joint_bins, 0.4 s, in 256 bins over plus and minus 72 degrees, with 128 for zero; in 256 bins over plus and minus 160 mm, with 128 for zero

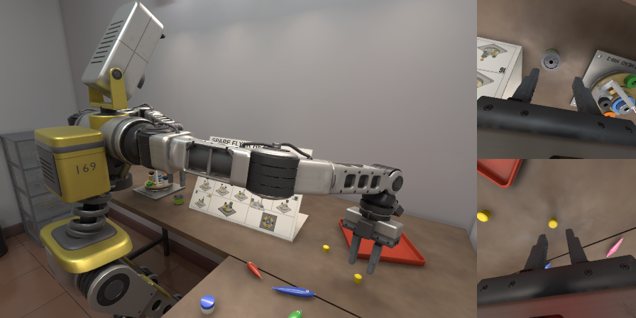R joints 91 88 -103 62 -87 90 -14, 291 -655 57, -18 3 -98, -20 -98 0, 31. L joints 93 22 -97 127 -91 84 -69, 282 35 89, 0 1 -100, -12 99 1, 56. Torso joints 361. Base. Camera -273 -723 453, 75 60 -28, 63 -78 1

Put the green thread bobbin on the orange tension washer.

128 128 128 128 128 128 128 73 124 122 124 126 123 126 133 131 128 128 128 128
